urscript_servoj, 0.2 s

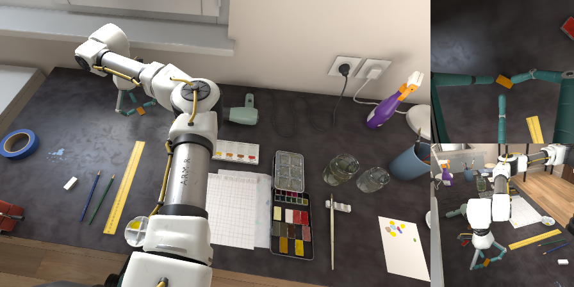R joints 97 2 -94 70 88 -85 -155, 688 104 2, 0 0 -100, -74 -68 0, 40, tips 0 -26 167, 23 13 167, -23 13 167. Torso joints 213. Base. Camera 172 -259 675, 52 7 -85, 13 -99 1
servoj([1.6936, 0.0415, -1.6337, 1.2188, 1.5376, -1.4899, -2.7047])
rq_move(197)
set_thumb([0.000, -0.026, 0.167])
set_index([0.023, 0.013, 0.167])
set_middle([-0.023, 0.013, 0.167])
set_torso([0.213])
set_base([0.000, 0.000, 0.0000])

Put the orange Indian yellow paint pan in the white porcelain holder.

servoj([1.6849, 0.0402, -1.6375, 1.2147, 1.5311, -1.4830, -2.7067])
rq_move(198)
set_index([0.022, 0.013, 0.167])
set_middle([-0.022, 0.013, 0.167])
set_base([0.000, 0.000, -0.0001])
